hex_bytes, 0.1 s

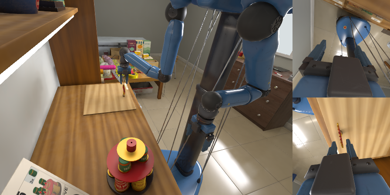R -133 505 1018, -2 100 -3, -96 -3 -27, 32. L 278 514 477, 0 100 0, -45 0 89, 94. Base. Camera 645, 4 53 85, 100 -8 0

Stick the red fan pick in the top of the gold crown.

800800800800800800A90800800800800800800000800800800
